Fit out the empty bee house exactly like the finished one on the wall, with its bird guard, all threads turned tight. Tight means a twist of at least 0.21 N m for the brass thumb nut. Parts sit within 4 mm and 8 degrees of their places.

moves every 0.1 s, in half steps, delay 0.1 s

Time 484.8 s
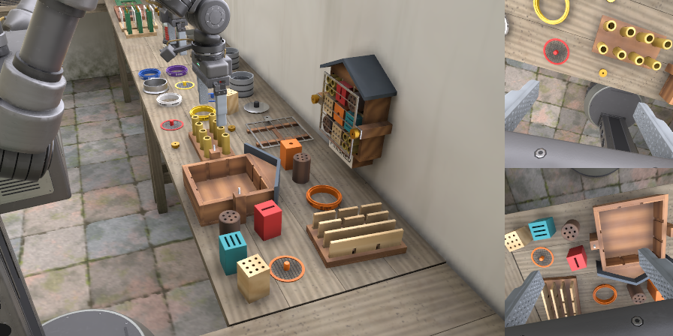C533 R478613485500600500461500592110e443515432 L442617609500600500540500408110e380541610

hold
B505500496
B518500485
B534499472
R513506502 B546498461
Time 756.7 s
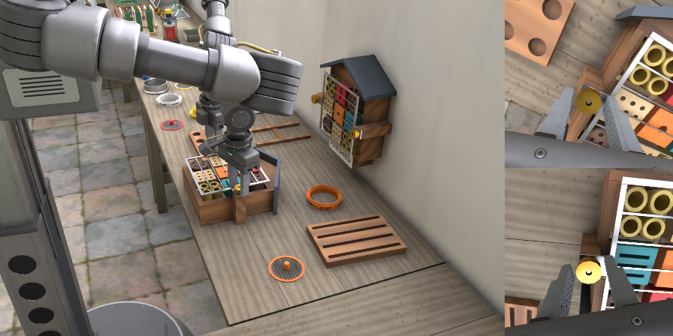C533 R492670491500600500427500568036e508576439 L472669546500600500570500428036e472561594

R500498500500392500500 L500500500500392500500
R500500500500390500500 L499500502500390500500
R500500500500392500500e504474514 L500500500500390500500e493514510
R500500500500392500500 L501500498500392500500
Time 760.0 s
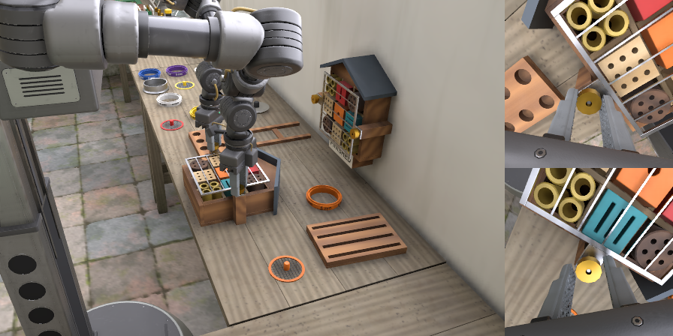C533 R492670491500600500543500590027e510561447 L473670546500600499453500412026e464576601

hold
hold
R498500499500524500500 L500500500500524500500
R498500499500566500500 L500500500500566500500
R498500499500598500500 L500500500500598500500e510482495
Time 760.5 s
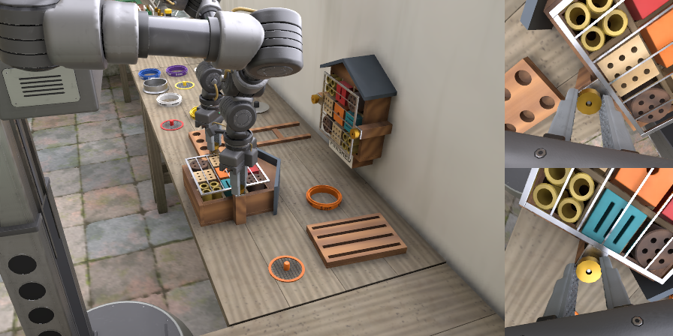C533 R492670491500600500554500584026e510563446 L473670546500600499441499419026e465576601

R500500500500608500500 L500500500501608498500
R500500500500610500500 L500500500501608498500
R500500500500612500500 L500500500501608498500
R500500500500610500500 L500500500501608498500e509484492
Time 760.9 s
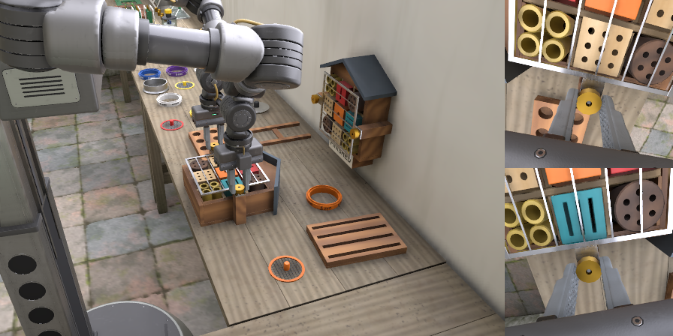C533 R492670491500600500598500521026e509569442 L473670546500600500401500484026e467573600

R500500500500610500500 L500498500501610498500
R500500500500610500500 L500498500501610498500
R500500500500608500500 L500498500501608498500e508484494
R500500500500610500500 L500498500499610498500
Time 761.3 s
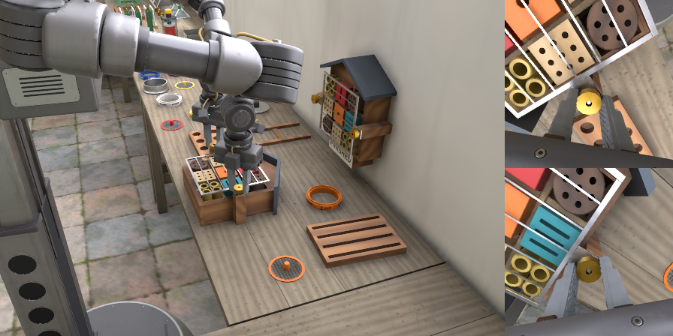C533 R492670491500600500583500444026e509574439 L473670546500600500420500560026e469569598

R500500500500610500500e499508498 L500498500498608499500e509480492
R500500500500608500500e501494502 L500498500500608500500
R500500500500610500500 L500498500498610499500
R500500500500610500500e501496502 L500498500498610499500
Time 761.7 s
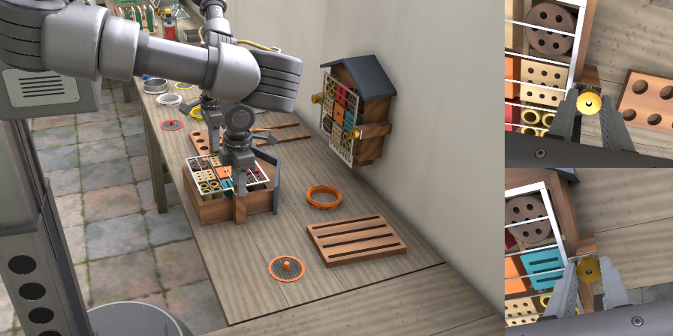C533 R492670491500600500516500401026e508576439 L473670546500600500488500599026e470565596

R500500500500608500500 L500498500500608500500
R500500500500608500500e501500498 L500498500498608499500
R500500500500608500500e499496502 L500498500498608499500e499500504
R500500500500610500500e500500500 L500498500500608500500
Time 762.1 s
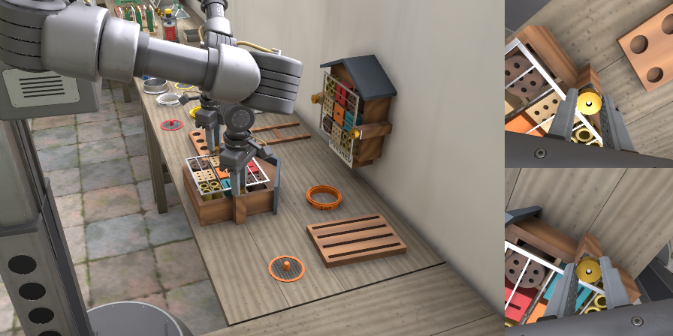C533 R492670491500600500440500420026e508575439 L473670546500600500563500578026e471563595

R500500500500610500500e501494502 L500498500500610500500
R500500500500610500500 L500498500500610500500e495506509
R500500500500610500500e499504498 L500498500500610500500
R500500500500612500500e501500498 L500498500498610499500
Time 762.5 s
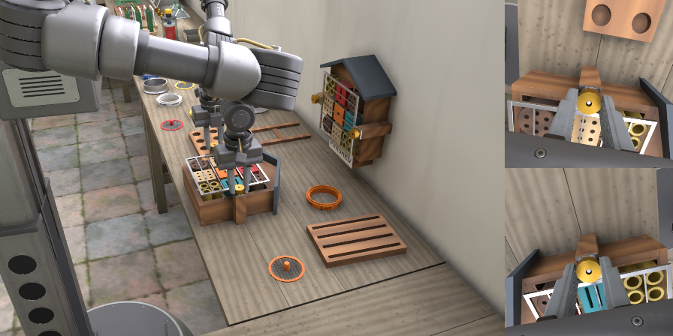C533 R492670491500600500401500487026e508576439 L473670546500600500600500509026e471564595

R500500500500468500500e500500500 L500500500500468500500
hold
hold
hold
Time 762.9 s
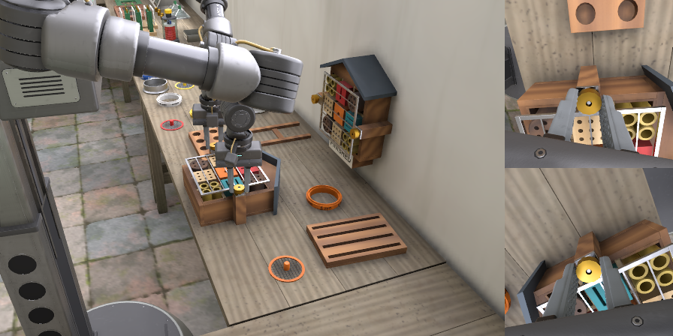C533 R492670491500600500401500484026e508576439 L473670546500600500599500512026e471564596

hold
R500500500500508500500 L500500500500510500500
R500500500500520500500 L500500500500520500500
R500500500500526500500 L500500500500524500500
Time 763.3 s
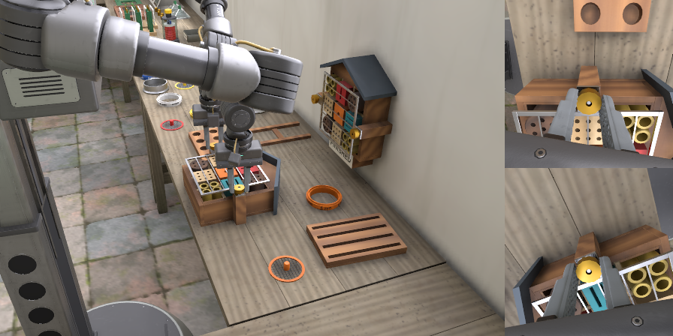C533 R492670491500600500401500485026e508576439 L473670546500600500599500510026e471564596

R500500500500528500500e501494502 L500500500500524500500
R500500500500528500500e504482507 L500500500500524500500
R500500500500526500500 L500500500500522500500
R500500500500518500500 L500500500500514500500
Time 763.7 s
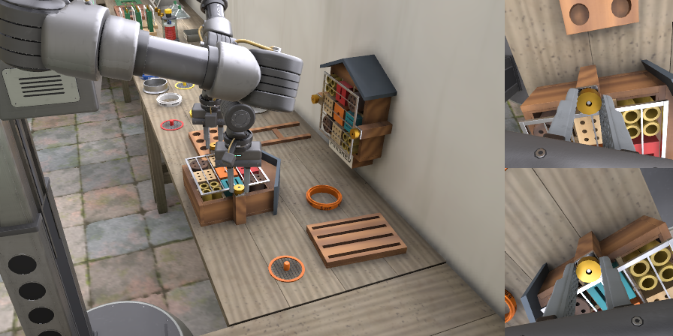C533 R492670491500600500400500504026e509574440 L473670546500600500600500490026e471563595

hold
L500500500500502500500
hold
L500500500500506500500
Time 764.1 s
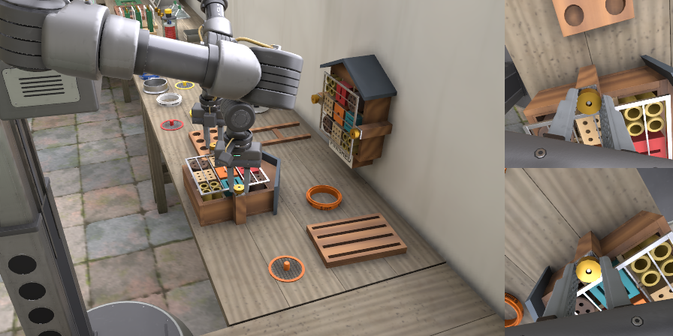C533 R492670492500600500400500508026e508574440 L473670546500600500599500486026e471563595

L500500500500534500500e498506499
L500500500500566500500
L500500500500582500500
L500500500500582500500
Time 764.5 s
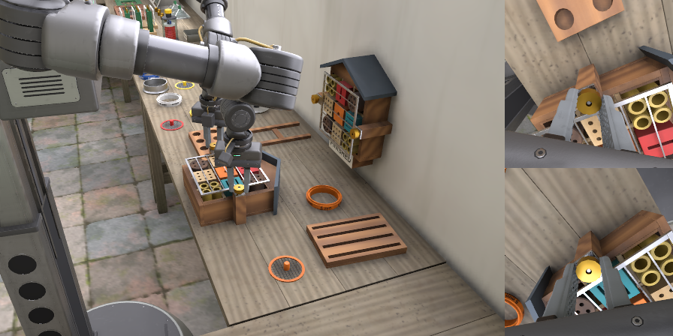C533 R492670492500600500400500509026e508574440 L473670546500600500590500456026e472563595

R500500500500500500500 L500500500500480500500
hold
hold
hold
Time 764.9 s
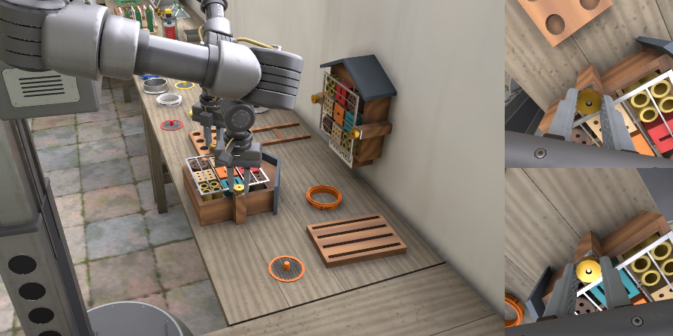C533 R492670492500600500400500509026e508574440 L473670546500600500590500456026e471564595

hold
L500500500500506500500
L500500500500518500500
L500500500500526500500
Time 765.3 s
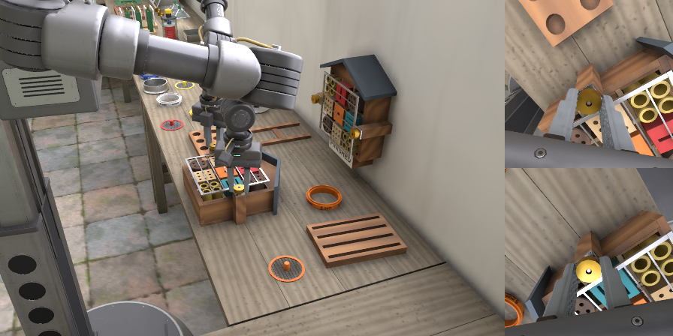C533 R492670492500600500400500509026e508574440 L473670546500600500588500452026e471564596

L500500500500528500500
L500500500500528500500
L500500500500526500500
L499500498500518500500
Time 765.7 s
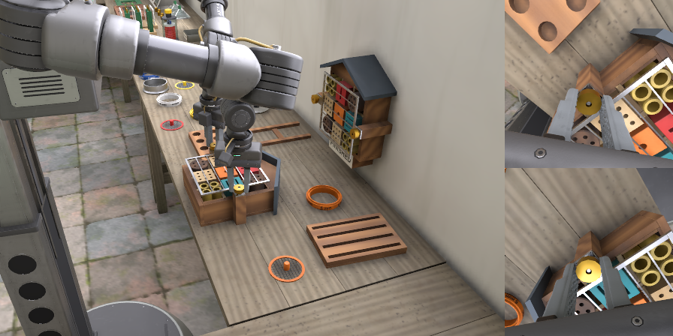C533 R492670492500600500400500509026e508574440 L473670546500600500579500438027e471563595

hold
hold
R500500500500500500516 L498500499500504500515
hold
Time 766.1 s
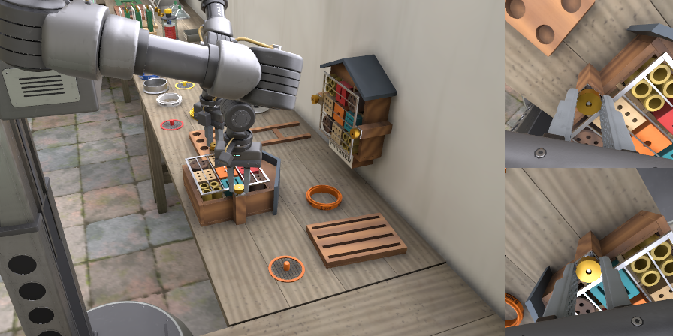C533 R492670492500600500400500508026e508574440 L473670546500600500577500436027e472563595

hold
hold
hold
hold
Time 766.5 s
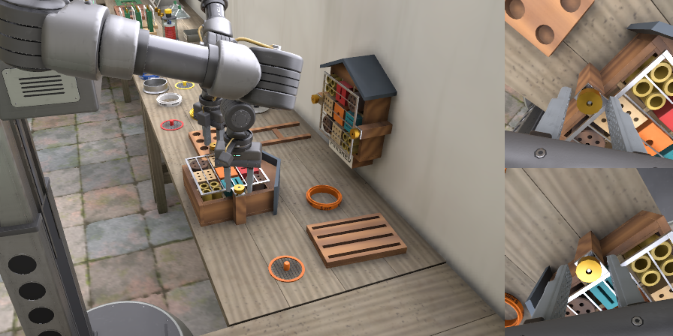C533 R492670492500600500400500509042e508574440 L472670546500600500576500435042e472563595

R500496500 L502496501
R500482500 L500482500
R499464498500500500506 L498464501500500500506
R495442488e514440494 L491442508e500448513
R492430472500500500524e517424484 L481430521500500500525e493436523
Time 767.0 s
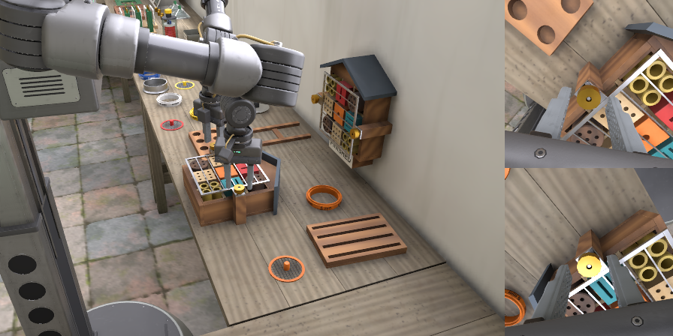C533 R492665491500600500400500509045e510568439 L472665546500600500576500435047e472557596

R485438445e515440457 L461438540
R477456422500500500521e511458436 L445456557500500500522
R477466416e508462431 L441466564e446492582
R478472420499500502510e504470432 L444472560499500502509e441502578
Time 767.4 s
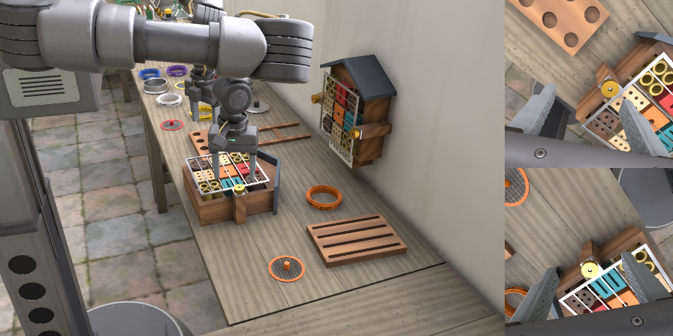C533 R489653478501600500400501508084e513557427 L464652556500600500576499435084e464549609

R483480438 L456480549e455498558
R489486461 L472486531502500501500
R494494479 L485494514
L497498503
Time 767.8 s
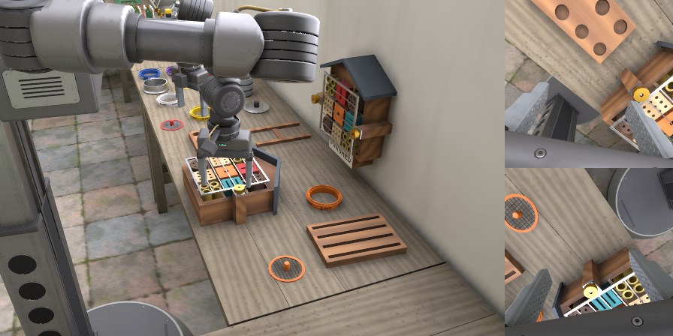C533 R485649467500600500400500508091e513554419 L455648565500600500576500435090e457548617

hold
hold
hold
hold
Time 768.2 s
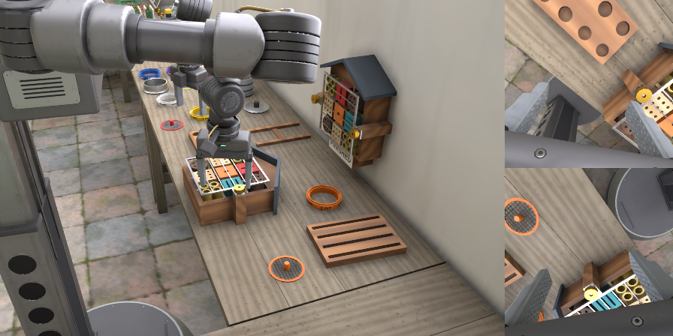C533 R485649467500600500400500508091e513554419 L455649565500600500576500435090e457548617

hold
R501500498
hold
hold
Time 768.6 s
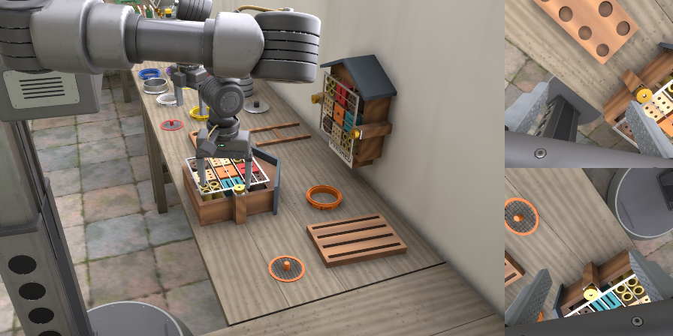C533 R485649467500600500400500508091e513554419 L455649565500600500576500435090e457548617

hold
hold
hold
hold
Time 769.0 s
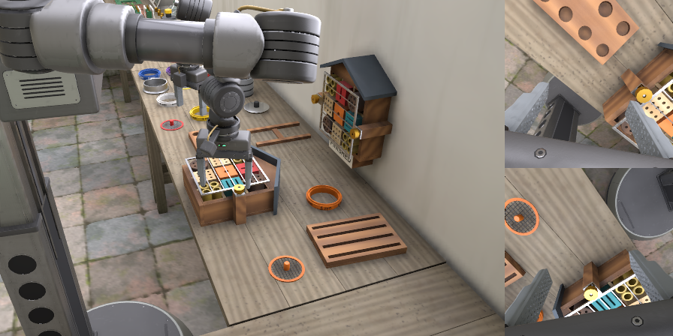C533 R485649467500600500400500508091e513554419 L455649565500600500576500435090e457548617

hold
hold
hold
hold
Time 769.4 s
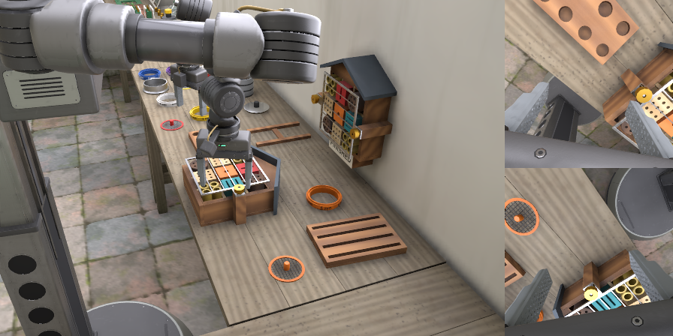C533 R485649467500600500400500508091e513554419 L455649565500600500576500435090e457548617

done
